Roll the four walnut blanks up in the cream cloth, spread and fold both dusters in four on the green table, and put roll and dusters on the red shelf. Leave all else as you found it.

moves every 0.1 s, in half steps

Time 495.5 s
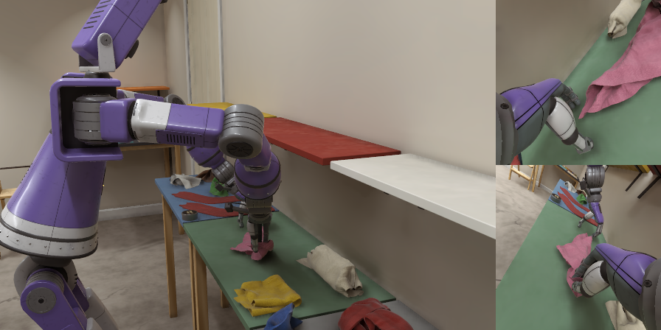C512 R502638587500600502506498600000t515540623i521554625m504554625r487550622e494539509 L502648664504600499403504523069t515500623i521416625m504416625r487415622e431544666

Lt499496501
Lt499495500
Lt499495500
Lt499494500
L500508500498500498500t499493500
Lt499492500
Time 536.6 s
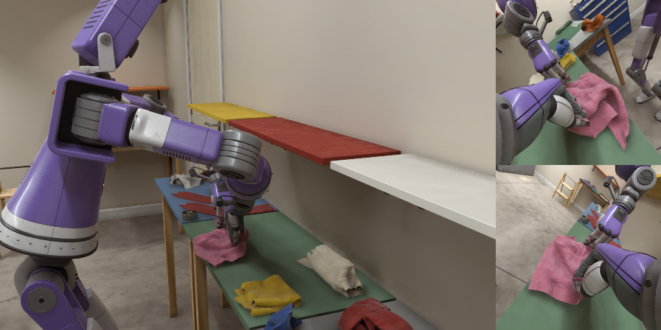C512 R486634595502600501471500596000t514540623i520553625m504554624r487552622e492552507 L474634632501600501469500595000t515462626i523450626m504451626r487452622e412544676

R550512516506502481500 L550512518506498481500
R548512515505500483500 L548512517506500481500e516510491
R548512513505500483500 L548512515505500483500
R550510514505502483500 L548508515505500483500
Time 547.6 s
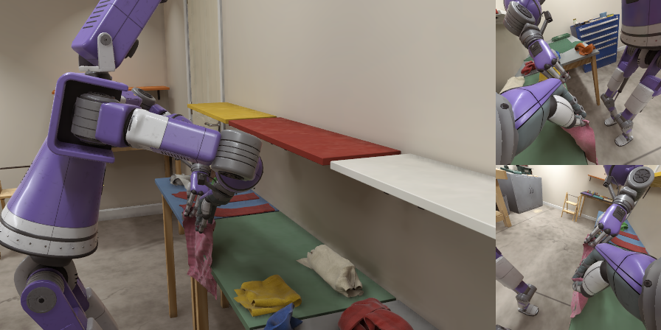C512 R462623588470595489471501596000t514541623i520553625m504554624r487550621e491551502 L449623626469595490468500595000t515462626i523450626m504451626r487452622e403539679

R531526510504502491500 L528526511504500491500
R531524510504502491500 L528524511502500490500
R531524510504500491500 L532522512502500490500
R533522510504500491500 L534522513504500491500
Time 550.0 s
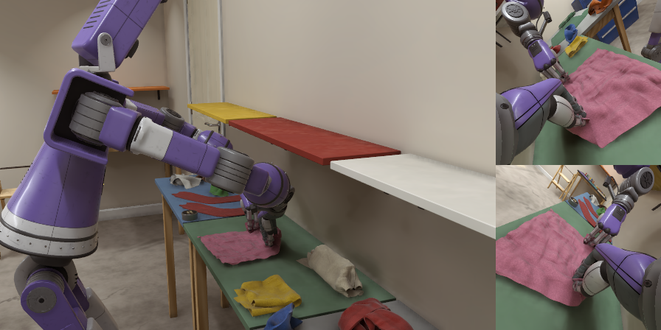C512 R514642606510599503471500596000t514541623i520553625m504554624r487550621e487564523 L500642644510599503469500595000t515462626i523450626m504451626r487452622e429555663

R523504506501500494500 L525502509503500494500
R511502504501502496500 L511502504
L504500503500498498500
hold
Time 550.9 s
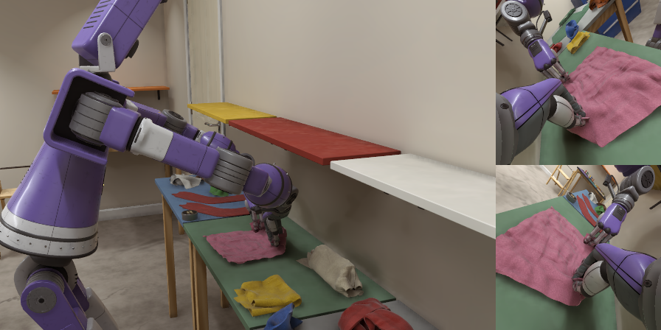C512 R517642607513599504472500596000t514540623i520554624m504555624r487553621e486565525 L504642646513599505468499595000t514461625i521449626m504449625r487450622e431556662

Rt501483502i501516501m500516501r500518500 Lt501516499i500481500m500480500r499479500
Rt500483502i501516501r500513500 Lt501518500i499481500m500482501r500485500
Ri500509500m500508500r500509500 Lt500512500m500487500r501493498
Rr500505500 Li500495500r501494499
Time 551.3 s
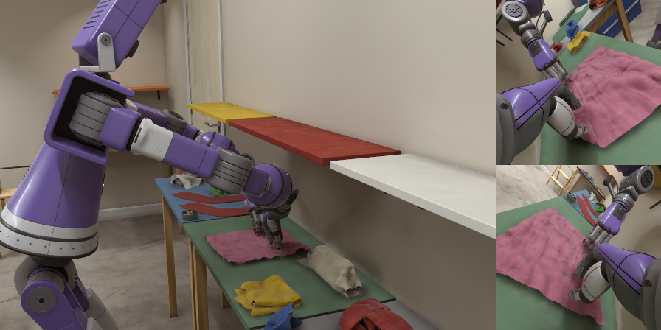C512 R517642607513599504472500596032t515523625i521571625m504571625r487570622e486565525 L504642646513599505468500595033t515477624i521429626m504430625r487433621e431556662

hold
hold
Lr500499500
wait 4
L502500502
R502500500
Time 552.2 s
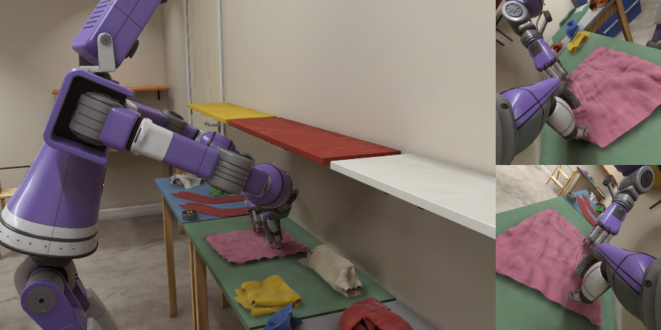C512 R517642607513599504472500596034t515522625i521571625m504571625r487572622e486565525 L504642646513599505468500595035t515478624i521428626m504428625r487428621e431556661

R504500501
R506500501500500498500 L504500503500500498500
R508500500503500496500 L507500505501500496500
R512500500503502493500 L511502506501498492500
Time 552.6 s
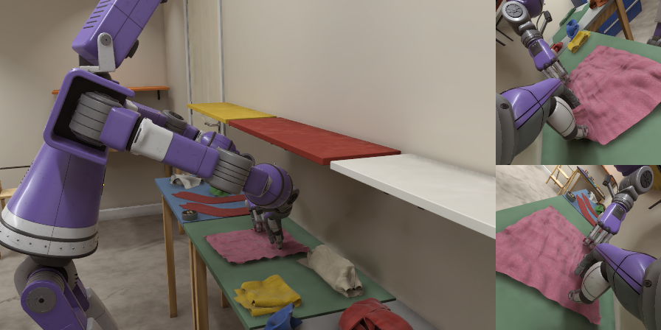C512 R518642607514599505472499596034t515522625i521571625m504571625r487572622e486565525 L505642647514599505468500595035t515478624i521428626m504428625r487428621e431557661

R514500501503504493500 L513500508501496492500
R518500503504504491500 L516500511502496490500
R520500504504504489500 L518498514502496488500
R522500504504504489500 L518500512504496489500
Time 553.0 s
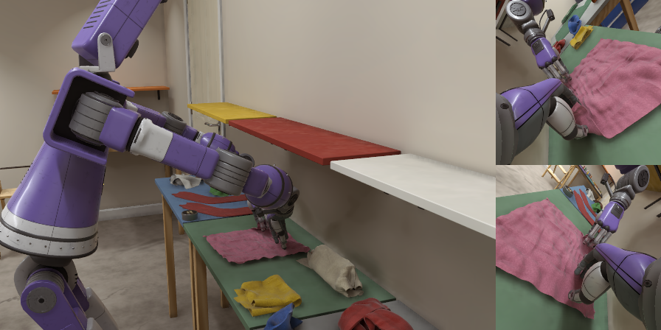C512 R522642607521597507474498597034t515522625i521571625m504571625r487572622e486565524 L508642649521597507465501594035t515478624i521428626m504428625r487428621e431558661

R522498504504504489500 L518498512505496487500
R522498504507504487500e502494498 L520498512503494486500
R524496504507506485500 L520498514503494486500
R524496504507506487500 L520496512503496486500
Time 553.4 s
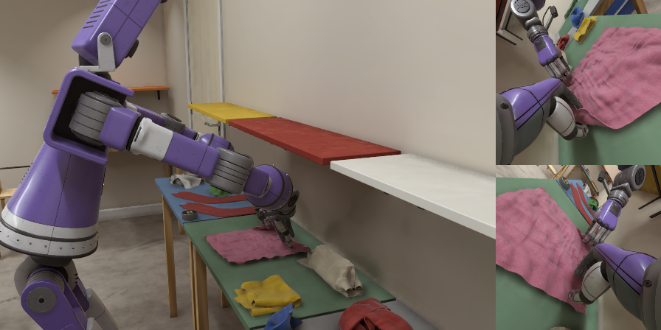C512 R527641608531595510478497597034t515522625i521571625m504571625r487572622e486564524 L513641652530595510462502592035t515478624i521428626m504428625r487428621e430559661

R522498504507506487500 L518498512503496484500
R518498503506504489500 L517496509503496486500
R514496503503502493500 L513498508502496490500
R508500501501502496500
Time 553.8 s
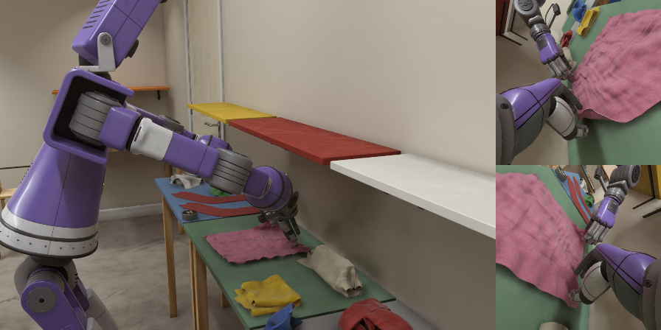C512 R531641609538592513480494598034t515522625i521571625m504571625r487572622e486565523 L517641654538592513460504591035t515478624i521428626m504428625r487428621e428561661

R504500501
hold
hold
hold
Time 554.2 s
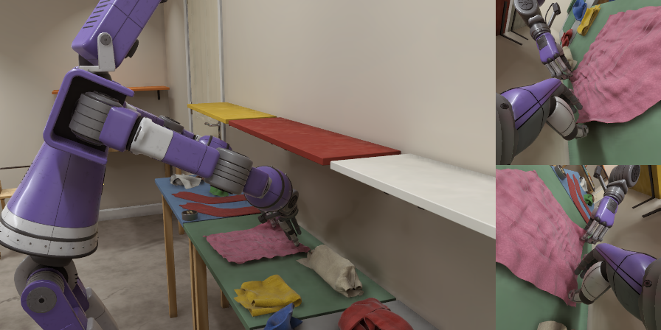C512 R532641609539591513481495598034t515522625i521571625m504571625r487572622e486564524 L517641654539591513459504591035t515478624i521428626m504428625r487428621e428561661

R498494500t500498500i500502500m500502500r500502500 L498492500t500503500i500497499m500497500r500497500
R496488497502502502500t500493500i500508500m500507500r500507500 L496486501500500502500t500508500i500492499m500492500r500492500
R495480495502504502500t500491500i500509500m500509500r500509500 L494478501499500504500t500508500i500492500m500492500r500492500
R491476494501506504500 L490476498499498508500t500506500
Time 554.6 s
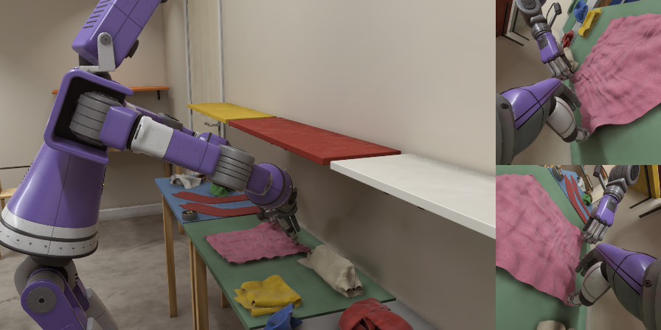C512 R531638609538592512483494598048t515515625i521579625m504579625r487579622e487562522 L516637654537592513459504591049t515485624i521421625m504421625r487420621e427559663

R487476493501510506500m500503500 L485476495498494512500e497464518
R484484489502514511500 L477482492499490516500
R480490488503520515500 L472488487498486520500
R476492485503526519500e511472484 L469494482499482524500
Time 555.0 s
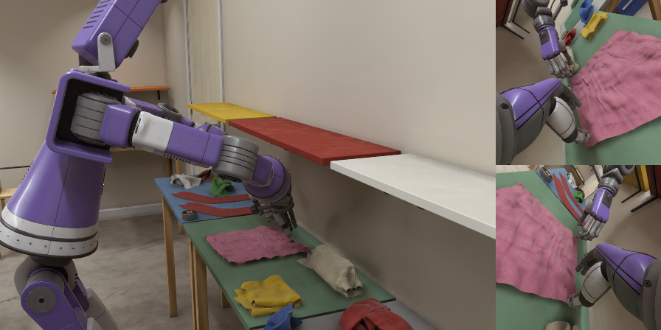C512 R527634606531594510496491600052t515513625i521580625m504580625r487581622e490556518 L510634652524596514451499587052t515487624i521420625m504420625r487420621e426551667

R474496485503528519500e508484481 L467498482499478526500
R474498485503528519500 L467498482499478526500
R476498485501530518500 L466500483499476526500
R482496486501530516500 L470500484500474522500
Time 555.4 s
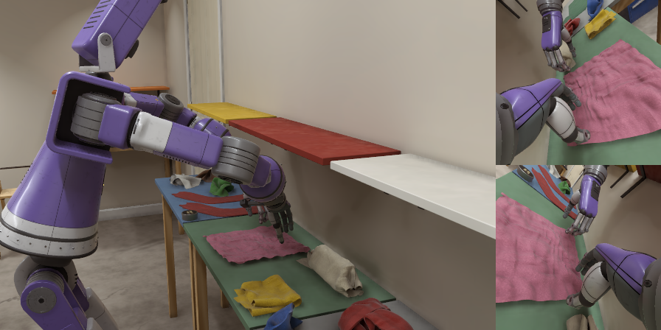C512 R522634603522597506515491599052t515513625i521580625m504580625r487581622e491556513 L503634648506599516440490580052t515487624i521420625m504420625r487420621e428543668

R482498488501530516500 L474500487500472520500
R483500491499530516500 L476500489499470518500
R487500493499530514500 L481500490499468514500e504478499
R489500496500530512500 L483500491500468510500e502484500
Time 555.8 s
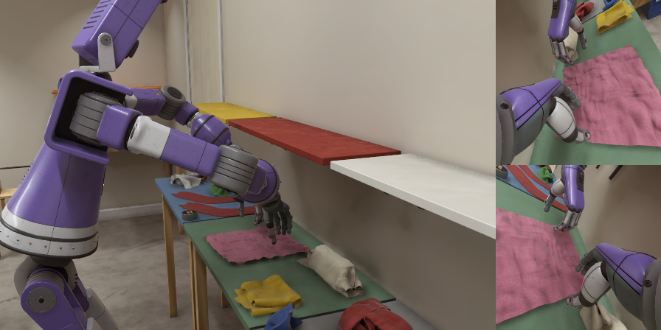C512 R518634601510599502540494592052t515513625i521580625m504580625r487581622e489560509 L497634646488598515425481563052t515487624i521420625m504420625r487420621e430537667

R491500496498530510500 L485500493500466508500e504482499
R491502496498530510500 L485500493500464508500e505480497
R491502496498530510500 L487500493500464508500e505482497
R490502498498530510500 L489500496501464506500e502486498
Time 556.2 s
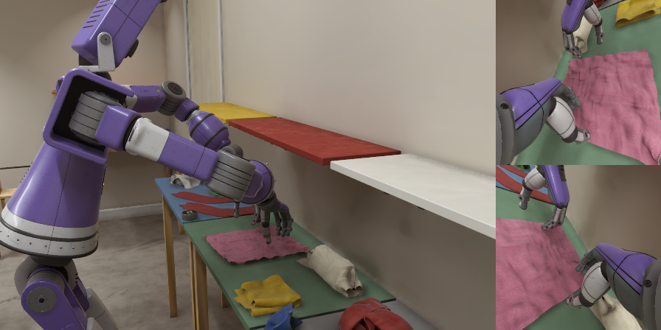C512 R516634600504600499557498582052t515513625i521580625m504580625r487581622e487563510 L494634644480597512414477545052t515487624i521420625m504420625r487420621e431533667

R490504498499530508500 L490502498499466504500e500494502
R492502499499530506500 L492502500498466500500e493500507
R494506499499530506500 L491504502498464498500e484510511
R496502501500528502500 L495504507499466496500e477518514
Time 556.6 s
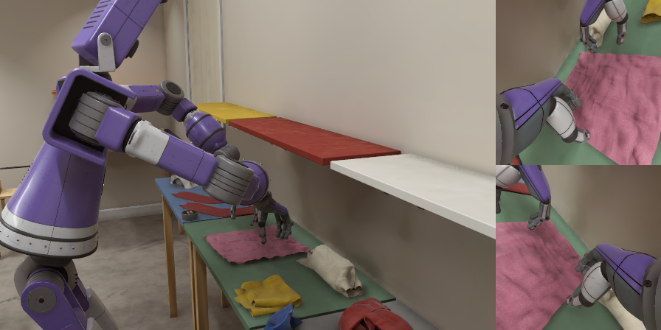C512 R515635600498600498575502566052t515513625i521580625m504580625r487581622e486567511 L492635644478597505405477519052t515487624i521420625m504420625r487420621e429532668

R496506501500528500500 L496506509499466494500e470528517
R495508503500528500500 L496508509500466492500e468534518
R497506504500528500500 L500506510500466490500e469530514
R495508503500528498500 L498508510500466488500e473530511
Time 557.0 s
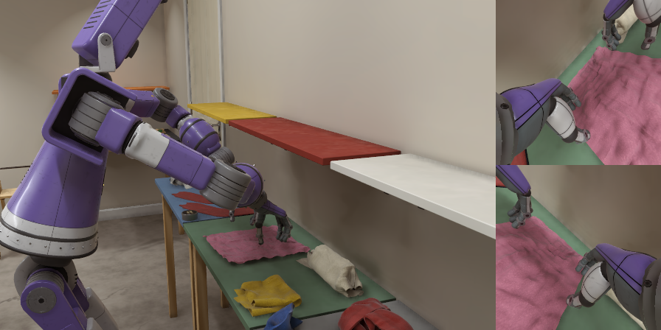C512 R513636600498600499586503551052t515513625i521580625m504580625r487581622e484570514 L492636646482598500402482498052t515487624i521420625m504420625r487420621e423539672

R497510504500530498500 L498510510501468484500
R496516501500528500500 L496516509501472482500
R497512504500524500500 L499514508501480482500
R500512502500518500500 L499510506503486484500
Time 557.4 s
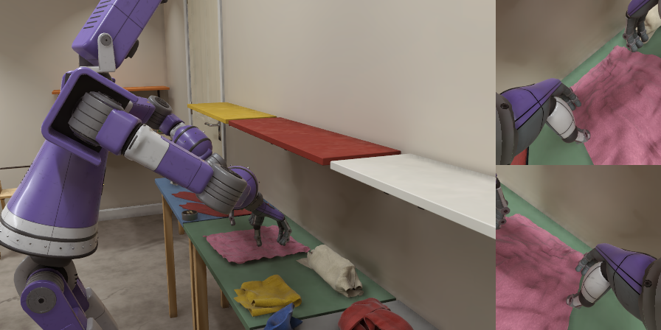C512 R513639601498600500595502531052t515513625i521580625m504580625r487581622e482574519 L492639648496600499403495477052t515487624i521420625m504420625r487420621e417545673

L500506502
L500502500501498496500
R500500500
hold
L500502500
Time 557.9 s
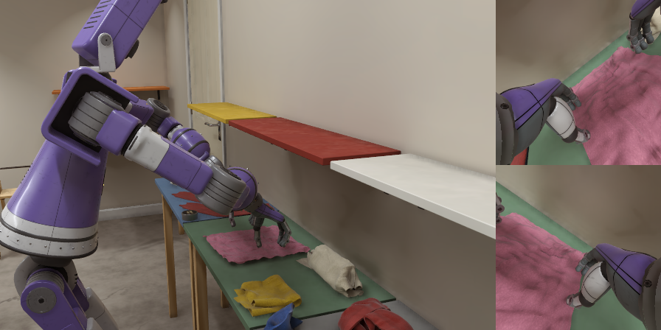C512 R513639601498600500596502529052t515513625i521580625m504580625r487581622e481574520 L492639648499600500403499475052t515487624i521420625m504420625r487420621e415548674

R500506502 L500506500
R498510502e499498506 L500510500
R498518502e497500507 L500518500
R500520502e495504507 L500522498
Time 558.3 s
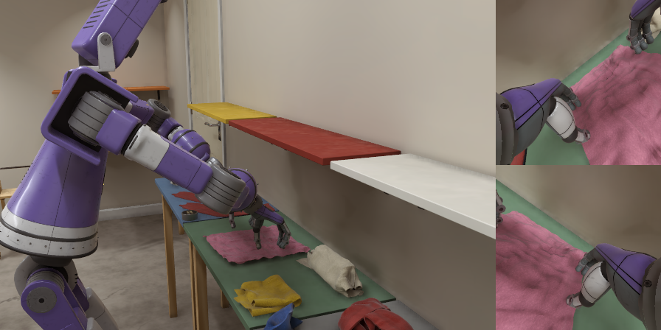C512 R513641601498600500596502529052t515513625i521580625m504580625r487581622e481574521 L492641648499600500403499475052t515487624i521420625m504420625r487420621e416549673

R498524500e495510507 L498524498
R498520500 L500520500
R498518500 L500516500
R500514500 L502512500500500500500
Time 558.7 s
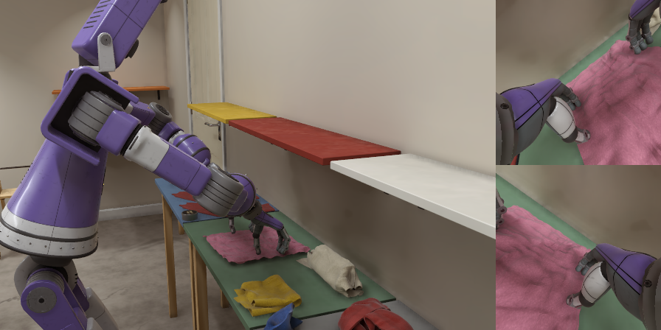C512 R512646601498600500596502529052t515513625i521580625m504580625r487581622e479576522 L492646648498600500403498475052t515487624i521420625m504420625r487420621e417551672

R500512502 L500512500
R500510502 L500512500
R500508500 L500508500
R500506500 L498506500
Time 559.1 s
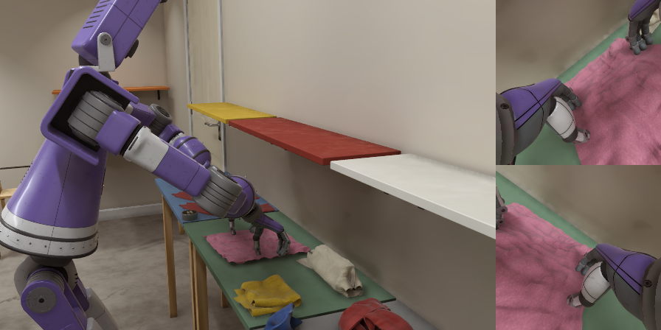C512 R512648601498600500596502529052t515513625i521580625m504580625r487581622e479577522 L492647648499600500403498475051t515487624i521421625m504420625r487420621e417553671

Li500499500
hold
Lm500499501
hold
Rt500504500i500497500m500498501r500497500 Lt500497500i500502500m500502500r500503500
Rt500510500i500492500m500492501r500491500 Lt500491500i500508500m500508500r500508500
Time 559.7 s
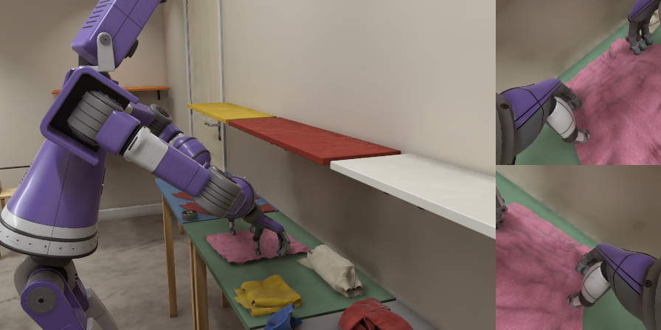C512 R512648601499600500596501529051t515514625i521580625m504580625r487580622e479577522 L492648648499600500403499475051t515486624i521421625m504420625r487420621e417553671

Rt500513500i500488500m500489501r500488500 Lt500488500i500512500m500512500r500512500
R498506498i500489500m500488500r500489500 L498506502t500489500i500512500m500511500r500510500
Rt501505499i500497500m500499500r500495500 Lt500496500i500502500m500501500r500504500
Rt501511497i500494498m500498499r500495500 Lt501490498i500505499m500501499r500504500
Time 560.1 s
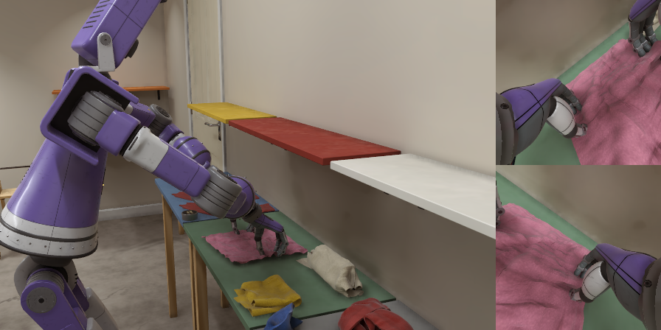C512 R512648601499600500596501529028t515525625i521568625m504568625r487568622e479577522 L492648648499600500403499475028t515474624i521431625m504431625r487432621e417553671

R498506500500502500500t501515496i500492498m500497499r500496500 Lt501486496i500508498m500503499r500504500
Lt501488497
L498506502500500500500m500504500r500503500
Ri500498500m500498501r500498500 Lt500497500i500503500m500503500r500503500
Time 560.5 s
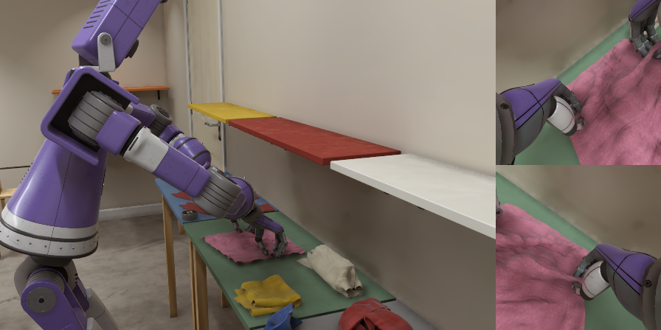C512 R512648601499600500596501528009t516539621i521561624m504565624r487564622e478577522 L492648648499600499403499475011t516462621i521438624m504435624r487436621e417553671

R500504498500500500500t500500501r500498500
Rt500497502i500500501m500500501r500497500 L496504499t500500501r500502500
Rt500496502i500501501m500500501 L496504499502500500500t500503501i500500501r500503500
Rt500496501r500497500 Lt499504502m500500501
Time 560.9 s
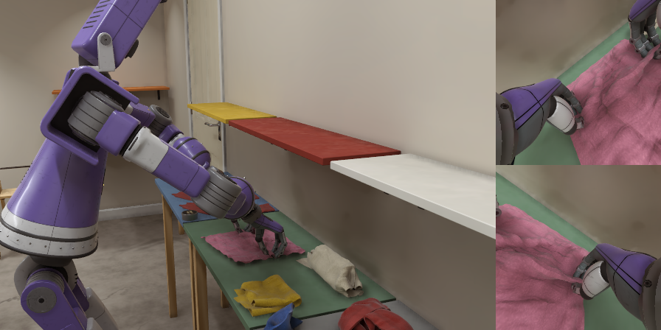C512 R512648601499600500596500528009t516537622i521560624m504564624r487561622e478577522 L492648648500600500403500475009t516462622i521439624m504437624r487439622e417553671

L498506502t499504501i500499501r500502500
Rt499497501 L498506502t499503501r500502500
Rt499497501i500502501 Lm500501501
Lt500502501
hold
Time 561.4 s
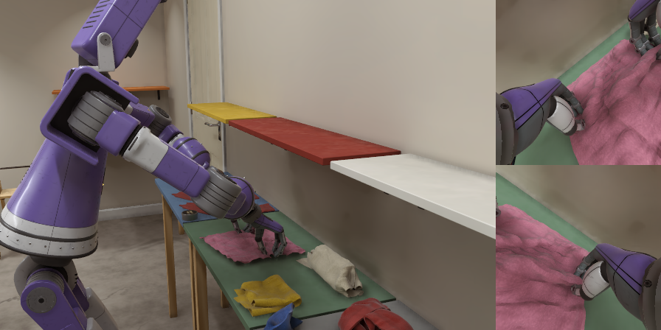C512 R512648601499600500596500528013t515534623i521560625m504564624r487559622e478577522 L492648648500600500403500475013t515466624i521440625m504438625r487442622e417554671

R498506500498500500500t500498501r500499500 Lr500501500
hold
L496504501t500506501i500494501m500495501r500495501
R500506498 L494502499t500515501i500486501m500487501r500484501
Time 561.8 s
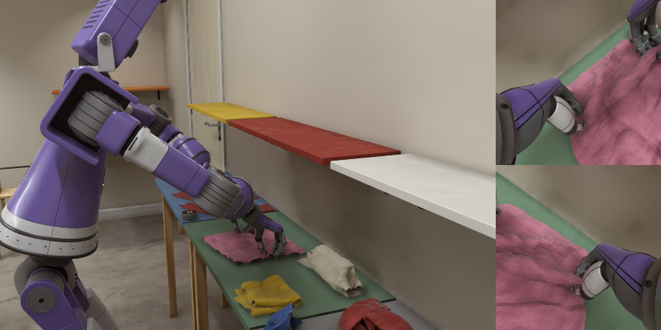C512 R512648601500600500596500528013t515534624i521561625m504564625r487558622e478577523 L492648648500600500403500475017t515468624i521437625m504436625r487440622e417553671

L494498499500502500500t500520500i500481500m500486500r500480500
L494494499t500518500i500483500m500484500
L494492497500502500500i500489500m500489500r500490499
L494492497500502500500t500503500i500497500m500495500
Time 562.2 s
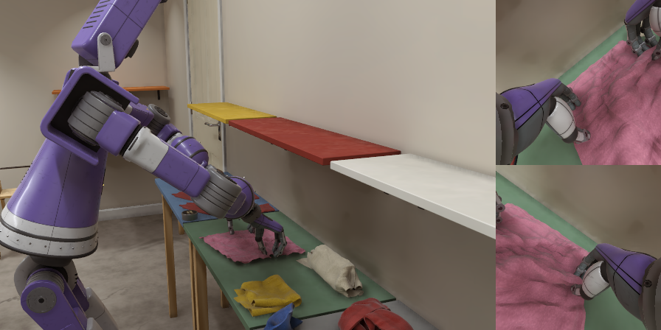C512 R512648601500600500596500528013t515534624i521561625m504563625r487558622e478577522 L491646647500600500403500476055t515488624i521418625m504418625r487420622e415553672

Rr500499500 L494494497
L496498499
L496500499500502498500r500499500
L494502497
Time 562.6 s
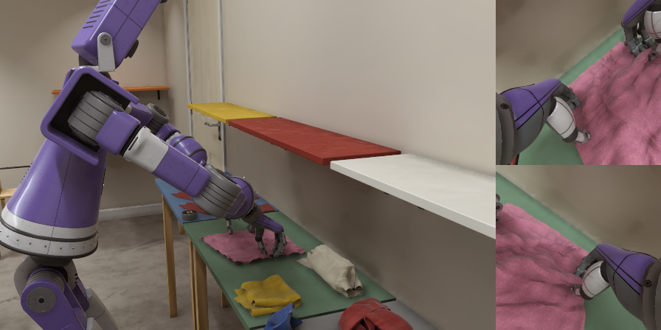C512 R512648601500600500596500528013t515534624i521561625m504563625r487557622e478577522 L490646647501600501403501477054t515488624i521418625m504418625r487418621e414552673

L494502497
L496500497
L496500497
L494500497
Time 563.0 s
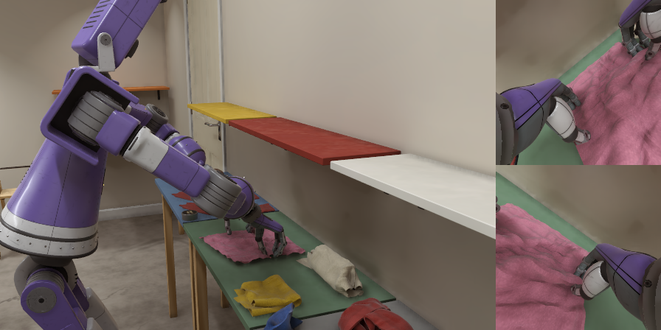C512 R512648601500600500596500528013t515534624i521561625m504563625r487557622e478577522 L489646646501600501403501478054t515488624i521418625m504418625r487418622e413553673

L496500497500502498500
L498500500
hold
hold
hold
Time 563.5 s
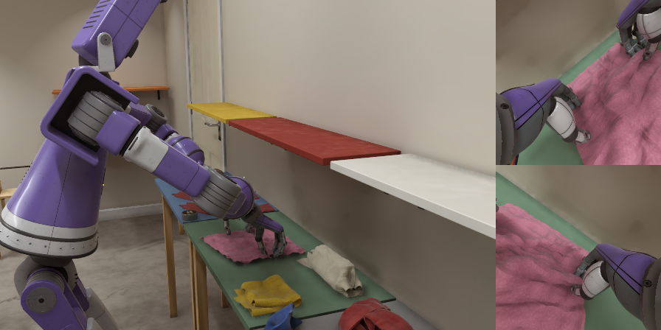C512 R512648601500600500596500528013t515534624i521561625m504563625r487557622e478577523 L488646646502600501402502479054t515488624i521418625m504418625r487418622e412553673

L500504500
L500508500
L500510500
L500510500
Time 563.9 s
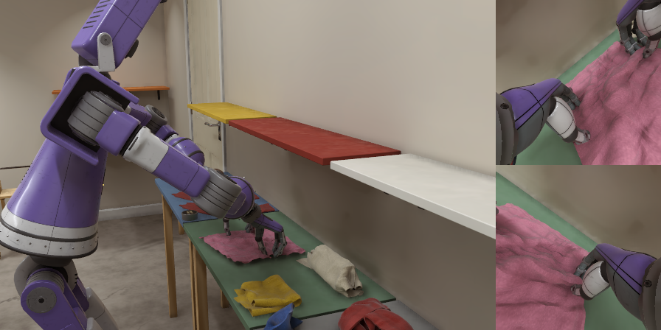C512 R512648601500600500596500528013t515534624i521561625m504563625r487557622e478577523 L488647646502600501402502478054t515488624i521418625m504418625r487418622e412554673

L500510500500500498500
L500508500e504502499
L500510500
hold
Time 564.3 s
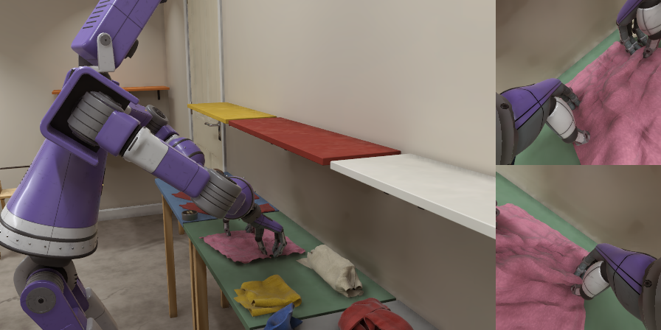C512 R512648601500600500596500528013t515534624i521561625m504564625r487557622e478577522 L488647646503600501402503478055t514489624i521418625m504418625r487418622e413554673

hold
hold
Lt501494500i500506500m500506500r500506500
L498510500500500498500t501489500i500511500m500511500r500511500
Lt501488500i500512500m500512500r500512500
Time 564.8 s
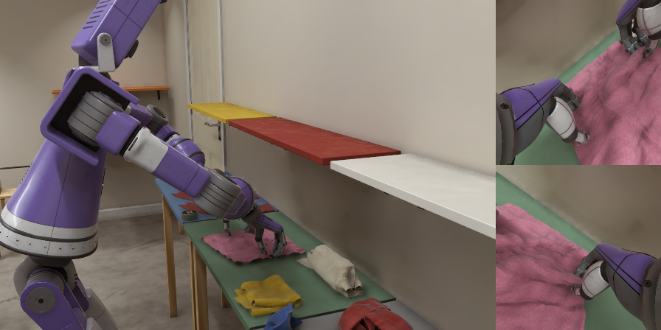C512 R512648601500600500596500528013t515534624i521561625m504564625r487557622e478577522 L488647646502600501402502478049t514488624i521424625m504424625r487424622e413554673

L500512502501500496500t501499500i500503500m500500499r500505500
Lt502492499i500501499m500500499r500504500
L500514502t502486498i500504499m500502499r500503500
Lt502482498i500507499m500505500
